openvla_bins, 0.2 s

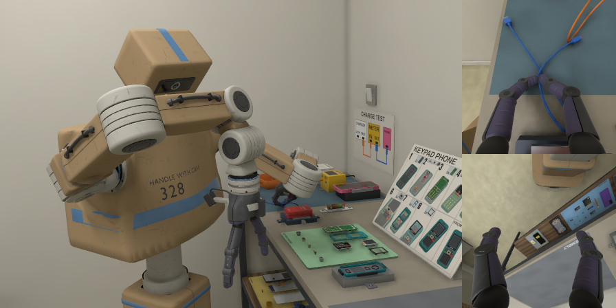R 33 213 892, 5 98 21, 51 -20 84, 126, tips 0 -74 146, 0 74 147. L 196 188 1758, -11 56 82, 98 -10 19, 0, tips 0 8 148, 0 -8 148. Base. Camera 581, -5 -98 -21

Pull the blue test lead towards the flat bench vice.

128 128 128 128 128 128 255 128 128 128 128 128 128 134 127 127 127 129 128 0 128 128 128 128 128 128 128 128 128
